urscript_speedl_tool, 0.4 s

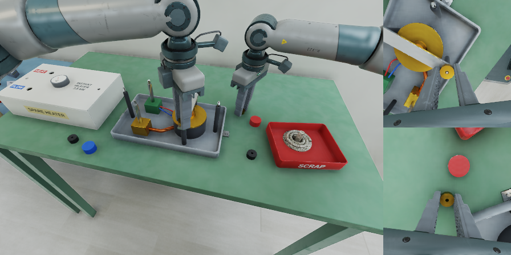R 174 443 498, 0 100 0, -70 0 -72, 26. L -23 354 356, 0 100 0, 43 0 -90, 26. Camera 1279, 0 73 68, 100 0 0

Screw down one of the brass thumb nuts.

speedl(in_tool([0.000, 0.000, 0.000, 0.00, 0.00, 0.00]), a=5) # right
rq_move(255) # right
speedl(in_tool([0.002, 0.001, -0.002, 0.02, 0.01, 0.00]), a=5) # left
rq_move(164) # left
